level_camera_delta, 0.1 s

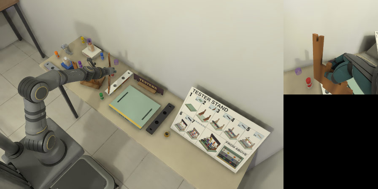R -195 989 849, -10 77 63, 99 3 12, 3, tips 15 33 103, 18 49 103, 4 48 102. Base. Camera 1171, 0 83 56, 100 0 0

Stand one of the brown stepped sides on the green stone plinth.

R546505471494537499497t501516493i499491496m500493496 B500500500
